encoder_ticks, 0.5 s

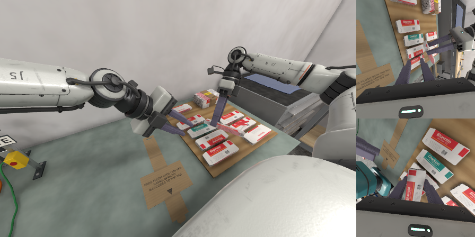R joints 126 83 -122 93 -57 100 -9, 351 -403 979, -19 45 -87, 33 -81 -49, 57. L joints 124 -4 -117 90 -15 28 40, 361 -244 1029, -12 -70 -71, -11 -70 71, 32. Torso joints 335. Base. Camera 139 -50 1314, 62 -46 -64, -59 -81 0
3485,2994,661,3108,1401,3185,1942,57,3458,2006,712,3068,1872,2367,2503,32,335,0,0,2048

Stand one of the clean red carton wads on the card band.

3465,3054,683,3195,1480,3048,2162,55,3458,2006,712,3066,1873,2368,2502,32,335,0,0,2048
